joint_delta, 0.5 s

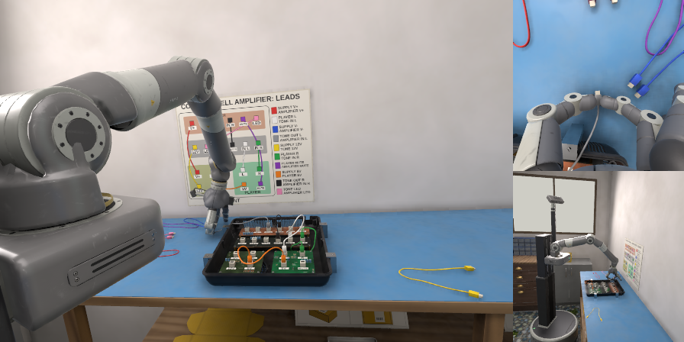R joints -9 68 14 70 -13 55 -25, 659 262 14, -14 21 -97, 91 42 -4, 5, tips 0 -15 159, 30 124 157, 0 13 161, -30 125 157. Torso joints 885. Base. Camera -128 -424 437, 85 50 -19, 49 -87 -8

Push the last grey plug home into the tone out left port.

R499501499498499503500496t500506495i500488509m500490494r500490508 B500500500
